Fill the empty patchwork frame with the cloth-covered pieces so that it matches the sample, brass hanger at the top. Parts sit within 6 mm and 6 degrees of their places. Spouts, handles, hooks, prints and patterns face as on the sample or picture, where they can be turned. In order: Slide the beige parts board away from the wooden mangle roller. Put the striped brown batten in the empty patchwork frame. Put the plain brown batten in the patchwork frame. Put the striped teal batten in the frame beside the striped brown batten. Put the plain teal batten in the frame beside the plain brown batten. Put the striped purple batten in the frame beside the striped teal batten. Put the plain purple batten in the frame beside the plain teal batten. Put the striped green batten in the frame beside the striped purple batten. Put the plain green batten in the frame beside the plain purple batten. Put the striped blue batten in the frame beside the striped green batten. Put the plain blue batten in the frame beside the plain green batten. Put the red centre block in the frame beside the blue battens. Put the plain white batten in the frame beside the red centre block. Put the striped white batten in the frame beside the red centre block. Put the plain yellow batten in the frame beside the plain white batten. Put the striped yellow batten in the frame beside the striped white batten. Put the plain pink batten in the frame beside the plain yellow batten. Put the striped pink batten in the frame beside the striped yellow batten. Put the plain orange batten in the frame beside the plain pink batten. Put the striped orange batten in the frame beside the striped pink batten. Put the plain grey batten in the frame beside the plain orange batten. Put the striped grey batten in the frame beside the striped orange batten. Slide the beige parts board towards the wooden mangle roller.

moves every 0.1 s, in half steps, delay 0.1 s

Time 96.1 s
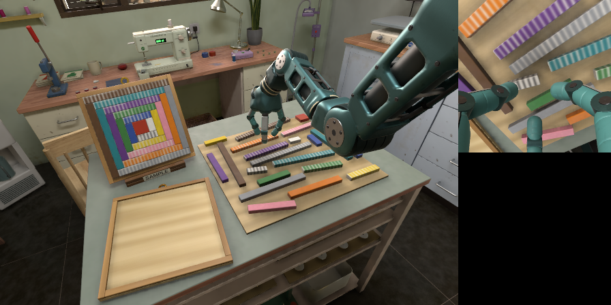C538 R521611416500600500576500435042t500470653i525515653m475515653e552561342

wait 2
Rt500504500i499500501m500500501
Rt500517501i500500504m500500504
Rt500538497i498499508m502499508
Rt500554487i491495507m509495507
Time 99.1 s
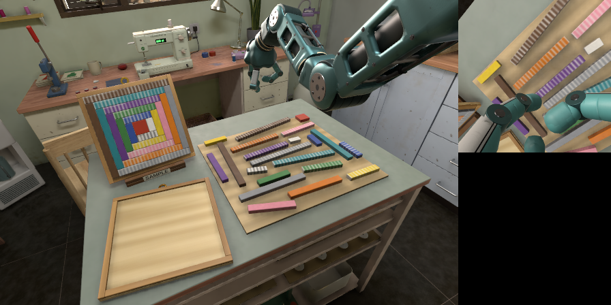C538 R517582448494598520564519425010t500500653i517510613m483510613e548548360

R491430578517510507500
R491428578517510507500
R491428578517510507500
R490428577517510507500
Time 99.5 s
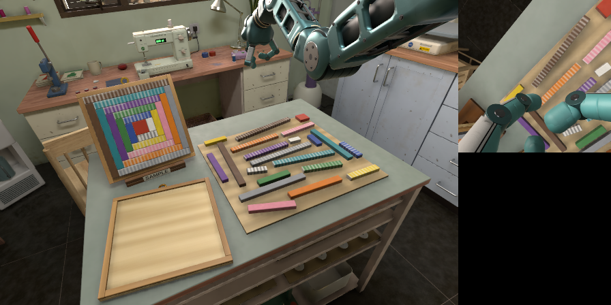C538 R515566467491594533556532423010t500500653i517510613m483510613e545534372

R492434574514510508500
R492438569512510507500
R493448556510508506500
R495462541509506505500
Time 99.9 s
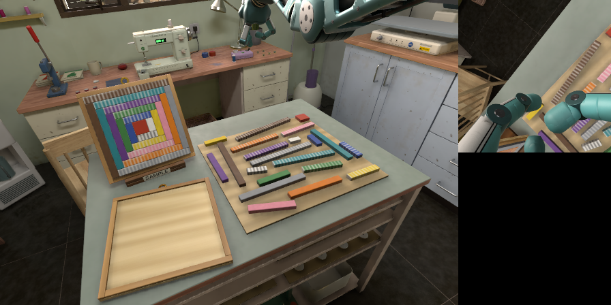C538 R514555480489591540550540423010t500500653i517510613m483510613e544522379

R498478524507502504500
hold
R499498502
hold
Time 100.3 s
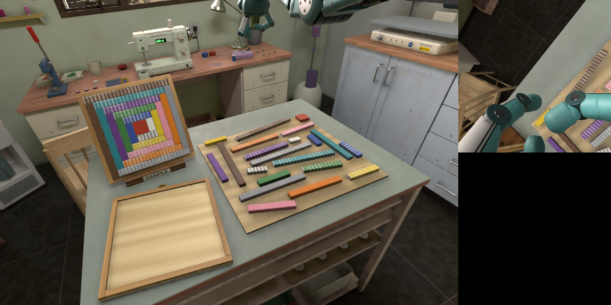C538 R513550484488589544547544424010t500500653i517510613m483510613e544515382

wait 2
R500506500e498508499
R500516500e498516499
R500524500e498524499
R500530500e498532499
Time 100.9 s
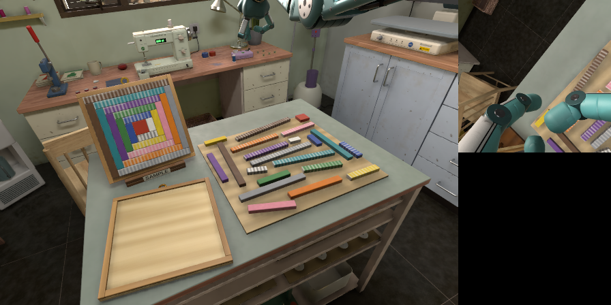C538 R513553484488589544548544424010t500500653i517510613m483510613e544517382

R500540500e498540499
R500548500e498544499
R500552500e498546499
R500552500e498546499
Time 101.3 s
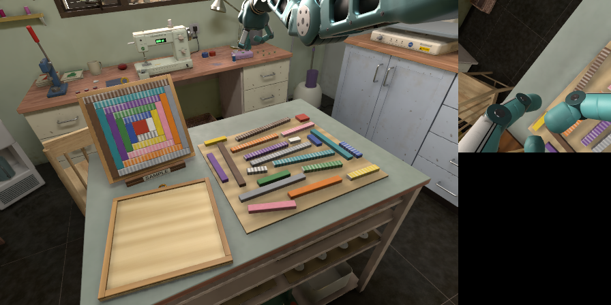C538 R513561484488589544548544424010t500500653i517510613m483510613e544524382

R500548500e498546499
R500546500e498546499
R500544500e498546499
R500544500e498546499
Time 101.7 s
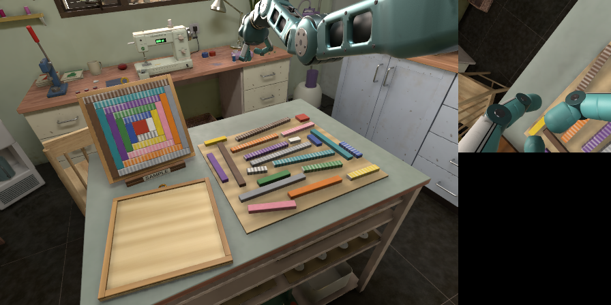C538 R513573484488589544548544424010t500500653i517510613m483510613e544536382

R500544500e498546499
R500546500e498546499
R500548500e498546499
R501544498e498546499
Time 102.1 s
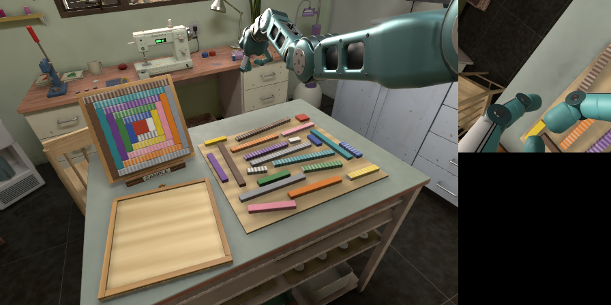C538 R513581484488589544548544424010t500500653i517510613m483510613e544543382

R501542498e498544499
R500540500e498540499
R500542500e497540501
R498540499e497542501
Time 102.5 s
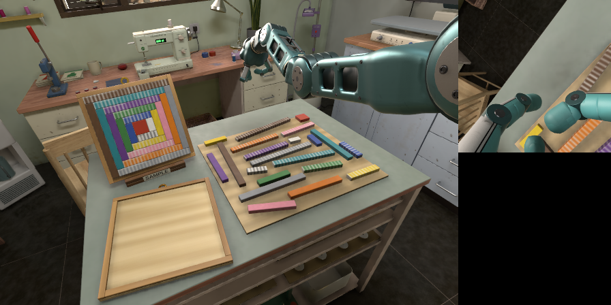C538 R513590484488589544548544424010t500500653i517510613m483510613e544552382

R498540499e498542499
R500542500e498540499
R500542500e500540500
R500540500e500540500
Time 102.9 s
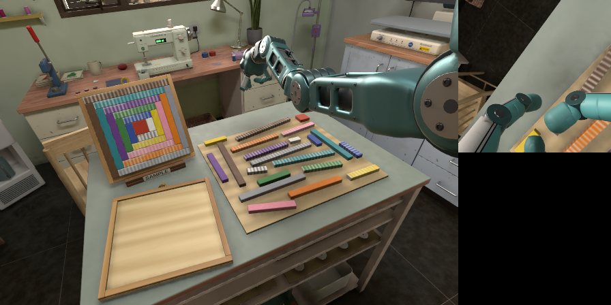C538 R513599484488589544548544424010t500500653i517510613m483510613e544562382

R500538500e500540500
R500538500e500540500
R500540500e500542500
R500542500e500544500
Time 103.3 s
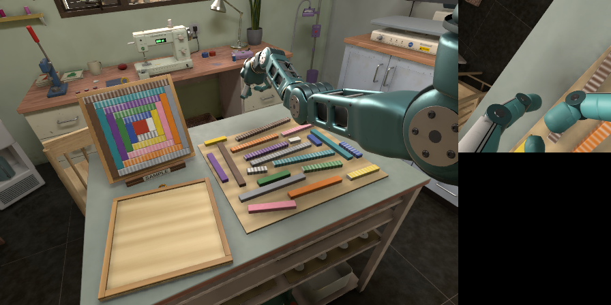C538 R513606484488589544548544424010t500500653i517510613m483510613e544569382

R500542500e500544500
R500544500e498544499
R500544500e498544499
R500546500e498544499
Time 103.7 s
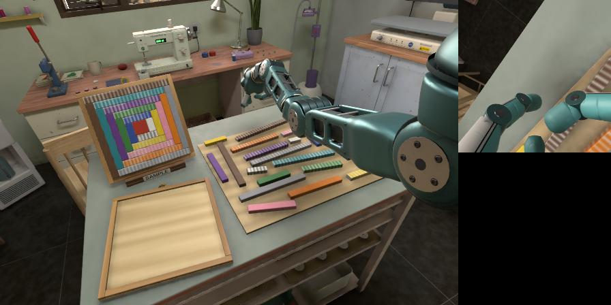C538 R513615484488589544547544424010t500500653i517510613m483510613e544577382

R500544500e500544500
R500542500e500544500
R500542500e498544499
R500538500e498542499
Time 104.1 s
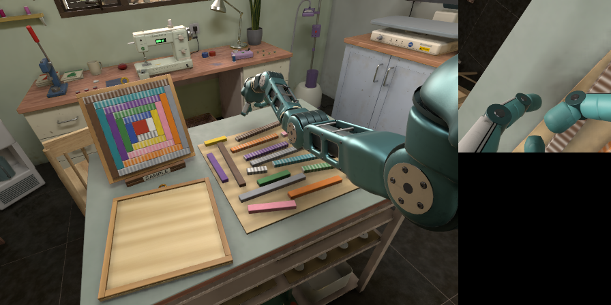C538 R513625484488589544548544424010t500500653i517510613m483510613e544589382

R500532500e499540502
R500522500e499530502
R500514500e498518499
hold
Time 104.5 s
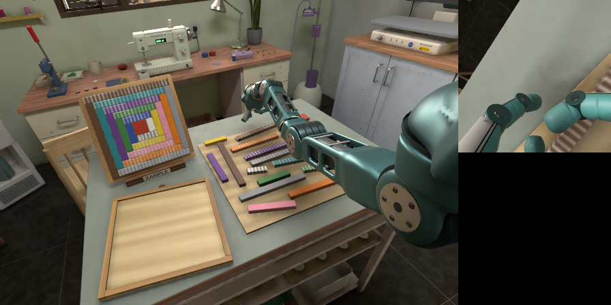C538 R513630484488589544548544424010t500500653i517510613m483510613e544595382

hold
hold
R498530499498502499500
R498554499
R498560499
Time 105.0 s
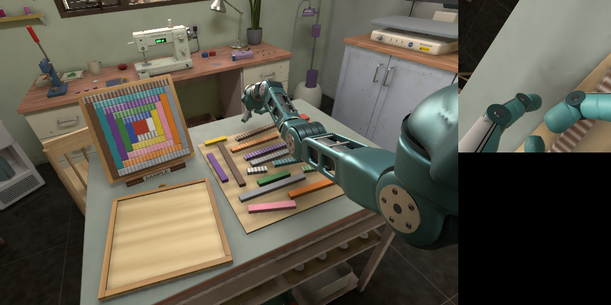C538 R513632484488589544547544424010t500500653i517510613m483510613e543595382

R500546500
R500530500
R501518498
R503508490
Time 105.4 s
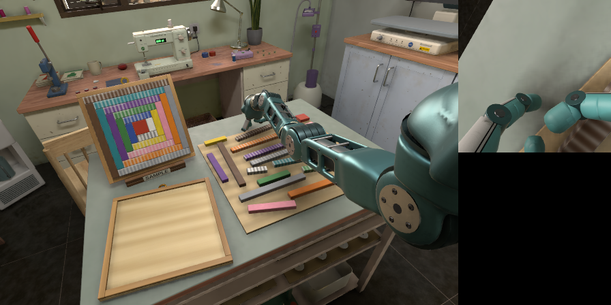C538 R513642484488589543547543423010t500500653i517510613m483510613e543596381

R508504482
R509502480498500499500
R509500480497500498500
R512500472494502499500
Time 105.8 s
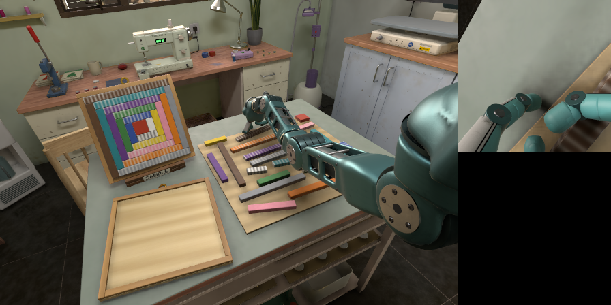C538 R514643482489589543547543423010t500500653i517510613m483510613e544602379

R516500461492502498500
R521500452489502496500
R523502444486500496500
R524504440484502495500t500510495
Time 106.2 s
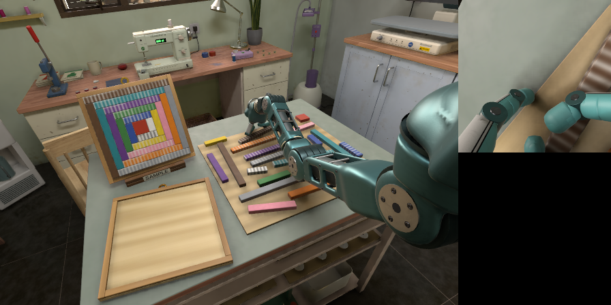C538 R517642475490591540547539421017t500488658i517510613m483510613e545610375

R525508438484502495500t500513494
R525510441484502495500t500515493
R527510442481500496500t500517492
R527510442481502496500t500519491
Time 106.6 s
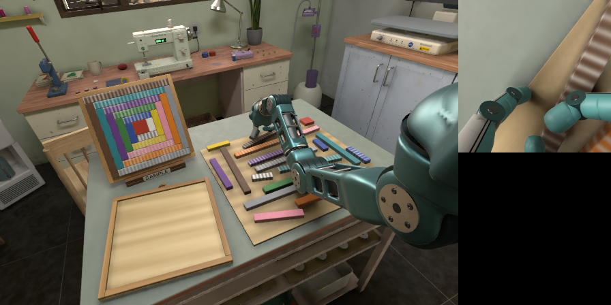C538 R521641464493594533547532418019t500486658i517510613m483510613e547617371

R526510439481502496500t500520490
R524512442482502494500t500520490
R523512449484500495500t500522489
R520512458486500496500t500523488
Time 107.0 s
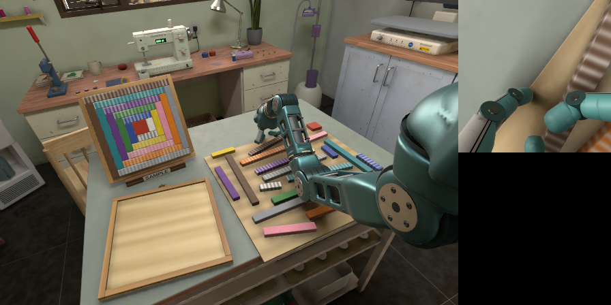C538 R526641453495597524546523414016t500490657i517510613m483510613e549622367

R514512469t500523487
R507508483t500523485
R502496497t500522485
R500458504
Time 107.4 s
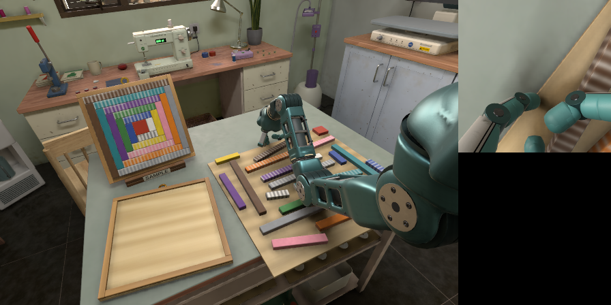C538 R528642448495598520546520413010t500501652i517510613m483510613e550623366

R497420505501500498500t500511492
R498434503t500491507
Rt500487509
Rt500486510
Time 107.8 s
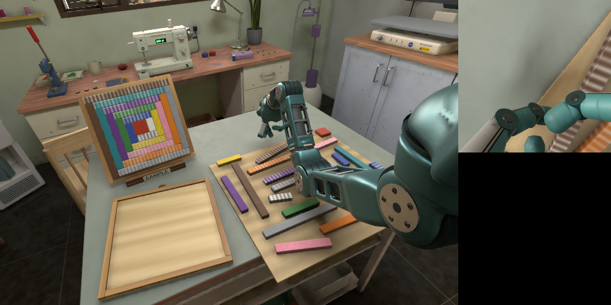C538 R528631449496598520546519413020t500516642i517510613m483510613e549617370

Rt500490506
hold
hold
R499478502491500499500
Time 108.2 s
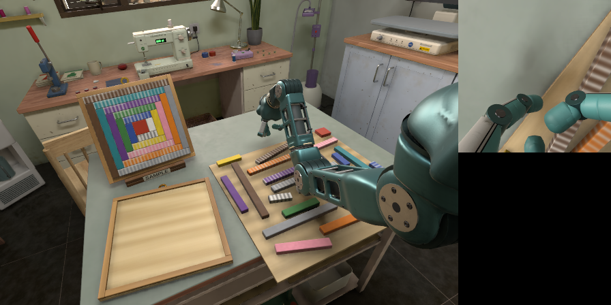C538 R528631449496598519546519413010t500500652i517510613m483510613e549617371

R499456502485500498500
R499436502496500500500
R501440498509500501500
R500460496511500502500
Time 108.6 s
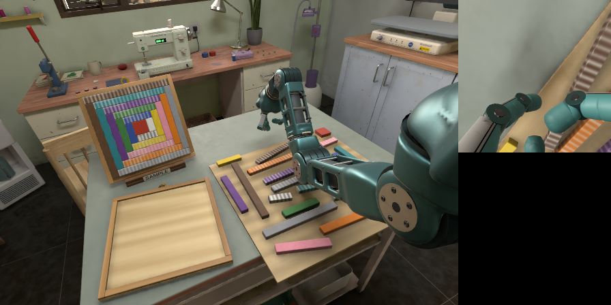C538 R528623449497599514546514412010t500500652i517510613m483510613e548610375

R499482497506500501500
hold
R501502503
hold
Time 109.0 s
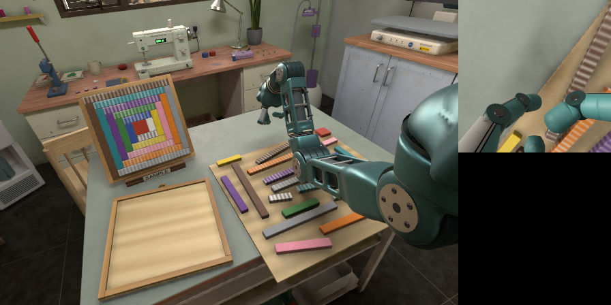C538 R528618449496598519546519413010t500500652i517510613m483510613e548610375

Rt500488504i503502511m497502511
Rt500463509i518510532m482510532
Rt500434505i541524539m459524539
Rt500437498i550529527m450529527
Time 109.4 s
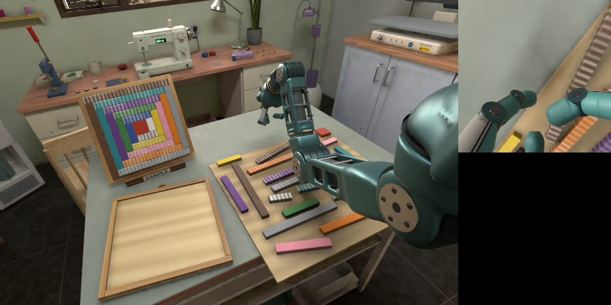C538 R528618449496598519546519413039t500477660i526515635m474515635e548610375

Rt500452492i536521510m464521510
Rt500476493
Rt500489496i508504499m492504499
hold
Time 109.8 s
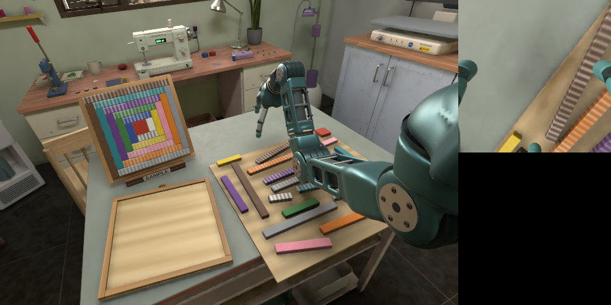C538 R528618449496598519546519413143t500419654i569540654m431540654e548610375

Rm497502499
R500492500e500492500
R500476500e500476500
R500460500e500460500
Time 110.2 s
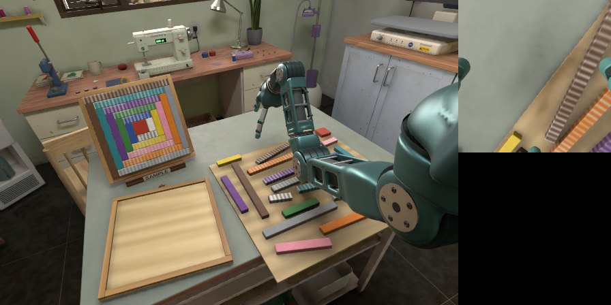C538 R528618449496598519546519413148t500416653i573542653m427542653e548610375

R498448499e499450502
R499442497e500446504
R500446500e500448504
R500452500e501452503
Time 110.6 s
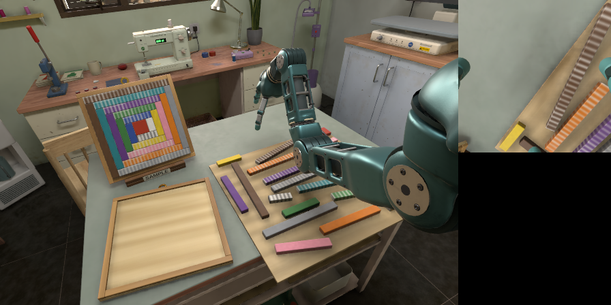C538 R528606449496598519546519413148t500415653i573542653m427542653e548598376

R500458500e500456500
R500456500e500456500
R500458500e500458500
R500464500e501462498
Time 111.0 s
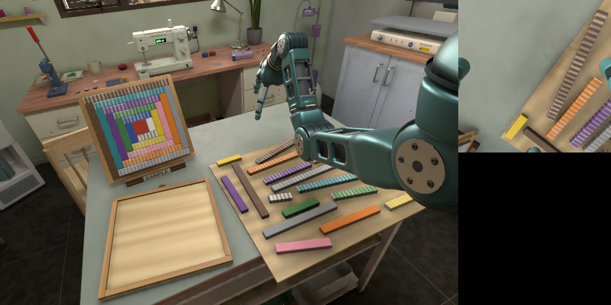C538 R528598449496598519546519413148t500415653i573542653m427542653e548591376

R500478500e501472494
hold
hold
hold
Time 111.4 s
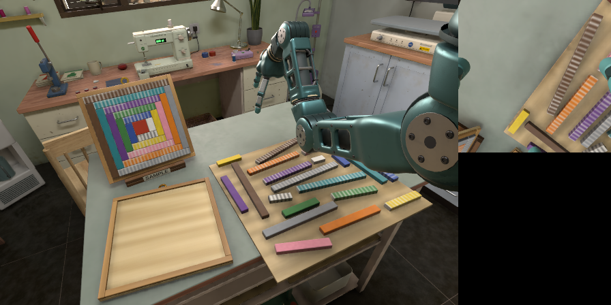C538 R528593449496598519546519413148t500415653i573542653m427542653e548585375

R500498500
hold
R501504498498496499500t500506500i495497500m505497500
R504512498495488497500t500511500i490494500m510494500
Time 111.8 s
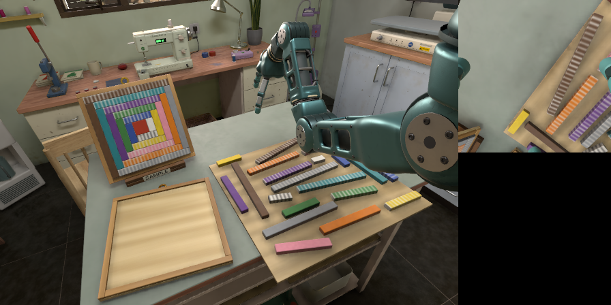C538 R528593449496598519546519413148t500416653i573542653m427542653e548585375

R509524496490476494500t500512500i491495499m510494500
R516536493486462492500t500509500i492495499m509495500
R521548491484450491500t500506500i491495500m509495500
R522558490486442492500t500505500i490494500m509495500
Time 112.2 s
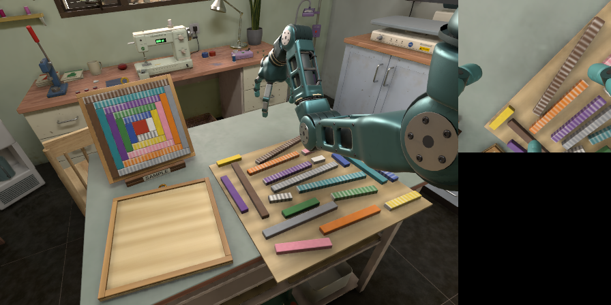C538 R530599448498599511563510423124t500429653i561535653m439535653e550584376

R523562488488438493500t500505500i490494500m509495500
R524564486489434496500t500506500i491495500m509495500
R526564487492434498500t500507500i490494500m510494500
R526566487497434498500t500508500i490494500m510494500
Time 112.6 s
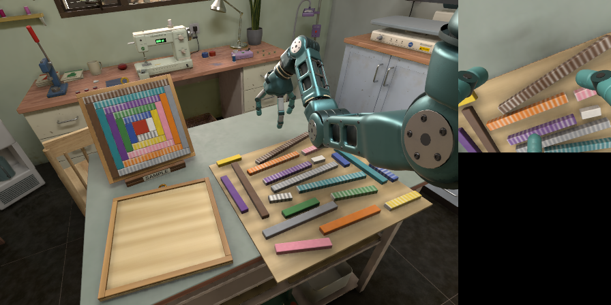C538 R536614445500600501593501463099t500437653i548528653m452528653e557583377

R523564488498438499500t500508500i490494500m510494500
R520558489498442499500t500509500i490494500m510494500
R518546489500452500500t500508500i490494500m510494500
R514534492500464500500t500508500i489494500m511494500
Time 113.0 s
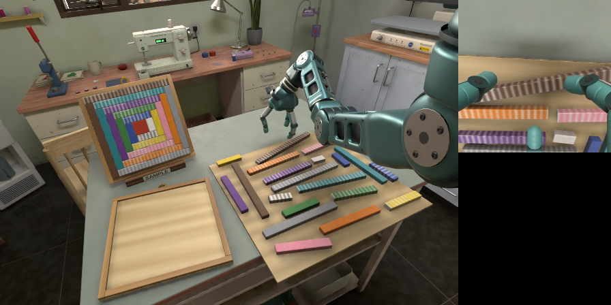C538 R540625442500600500600500500077t500447653i538522653m462522653e559583378

R509520496500478500500t500511500i491495500m510494500
Rt500512500i495497500m505497500
R500502500500498500500t500513500i497498500m503498500
Rt500502499i497499499m503498499
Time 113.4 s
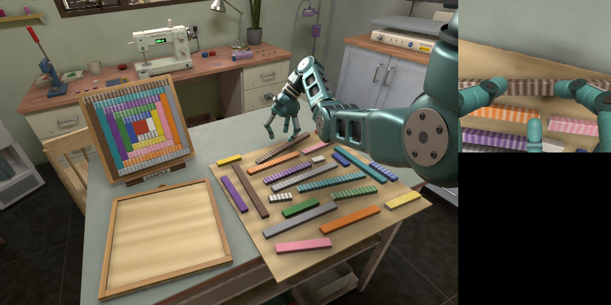C538 R541628442500600500599500513054t500460653i528516653m472516653e560581379

Rt500508498i488493496m512493496
R500512500t500505500i499500500m501500500
R502534501t500507499i495497498m505497498
R500552500t500502501i505503502m494503502
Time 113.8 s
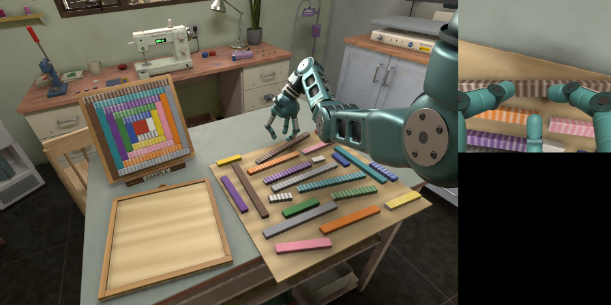C538 R541631442500600500599500513039t500469652i523513651m477513651e560582378

R500552500
R500540500
R500524500
R500514500
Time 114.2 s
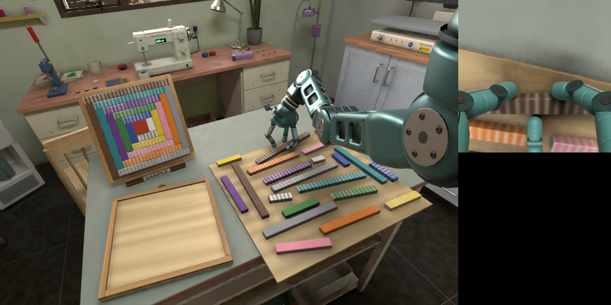C538 R541640442500600500599500513044t500469653i526515653m473515653e560583378

R500510500
hold
R500504500
Ri501501500
Rt500506500i495497500m505497500
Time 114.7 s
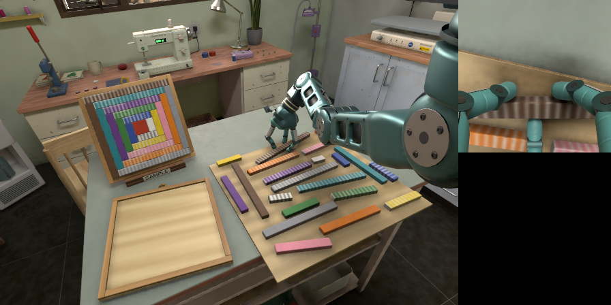C538 R541641442500600500599500513045t500469653i526515653m473516653e560582378

Rt500511500m509495500
Rt500506500m509495500
Rt500506500i495497500m505497500
Rt500502499i498499499m501499499
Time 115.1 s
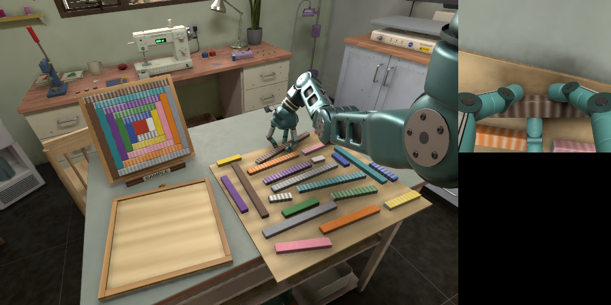C538 R541641442500600500599500513032t500476653i522513653m478512653e560582378

Rt500506498i496497498m505497498
Rt500507497i494497497m508495497
Rt500506498m508495497
hold
hold
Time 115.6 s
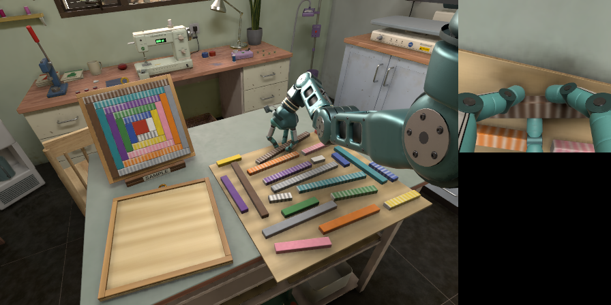C538 R541641442500600500599500513029t500479652i519511652m479512652e560582378

hold
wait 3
R500476500
R498450499
R488452493500502500500
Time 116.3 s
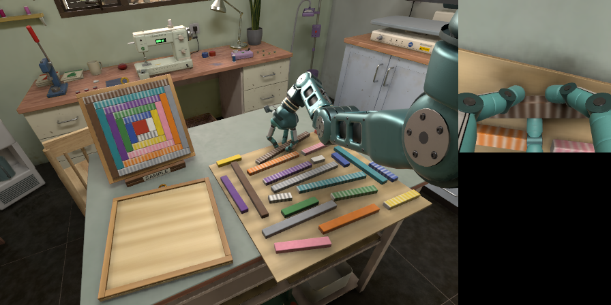C538 R541638442500600500599500513029t500479652i519511652m479512653e560583378

R471474483
R448488470500506500500i496499499m507495497
R428488461500508500500
R414490450500510500500
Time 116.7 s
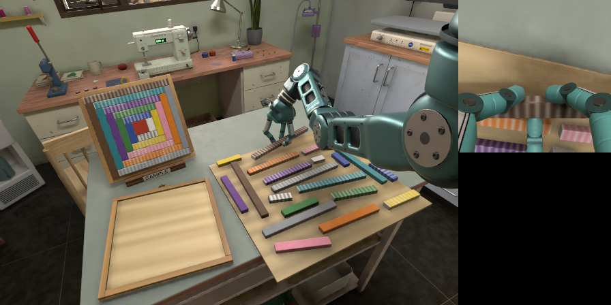C538 R536633439500600500599500511029t500479652i519511652m479512653e557586376

R407490446500510500500
R403494444500510500500i496499499m507495497
R402494445498510499500i496499499m507495497
R402496445498510499500i496499499m507495497
